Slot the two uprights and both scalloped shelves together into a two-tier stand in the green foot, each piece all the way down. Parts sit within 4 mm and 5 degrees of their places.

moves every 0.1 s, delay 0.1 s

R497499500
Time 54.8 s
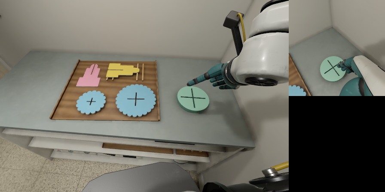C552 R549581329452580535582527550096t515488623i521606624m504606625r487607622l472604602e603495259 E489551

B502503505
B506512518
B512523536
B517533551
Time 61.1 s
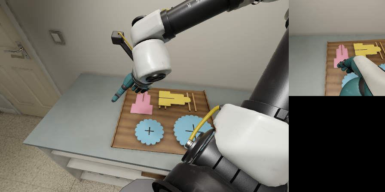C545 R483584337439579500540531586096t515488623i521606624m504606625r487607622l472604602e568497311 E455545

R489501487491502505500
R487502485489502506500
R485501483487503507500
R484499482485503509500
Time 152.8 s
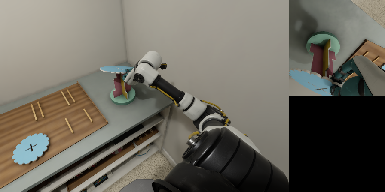C545 R478608400443519580481592465000t516539624i524553626m507555625r490543556l478541551e561605320 E455545

R498499496
R498498495
R499499495501500500500
R499500496502500499500
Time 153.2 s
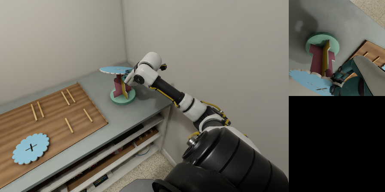C545 R478609399443519580481592465000t516539624i524553626m507555625r490543556l478541551e561605319 E455545

R499502497504500499500
R499505497508500499500
R499508497511500498500
R499509497512500498500
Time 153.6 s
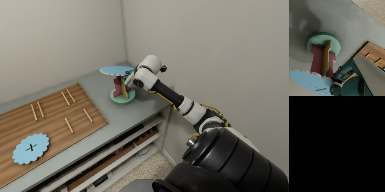C545 R478610398443515581482594470000t516539624i524553626m507555625r490543556l478541551e561608317 E455545

R499509497513500498500
R499512498515500498500
R499514499516500497500
R499509499511500498500
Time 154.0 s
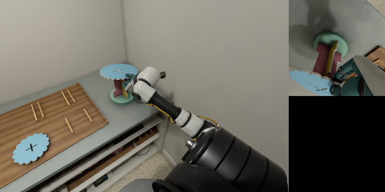C545 R478615398443501582485598488000t516539624i524553626m507555625r490543556l478541551e559616308 E455545

R499502499
hold
hold
R499504499505501499500
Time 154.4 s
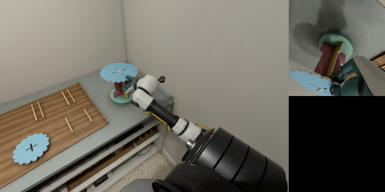C545 R478617398443494582487599498000t516539624i524553626m507555625r490543556l478541551e557620304 E455545

R498509499509502498500
R498514498507501498500
R499513498
R500513499501500500500
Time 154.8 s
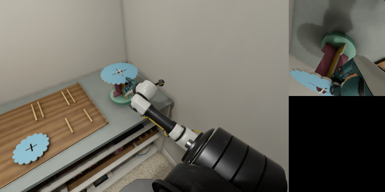C545 R477620398444489582489599506000t516539624i524553626m507555625r490543556l478541551e554624299 E455545

R500510499
R500505499
R499500499
hold
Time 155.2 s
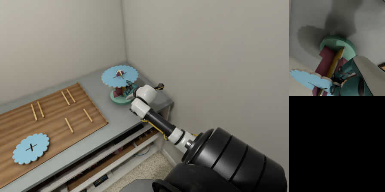C545 R478625398444488582489599506000t516539624i524553626m507555625r490543556l478541551e553625297 E455545

hold
hold
hold
hold
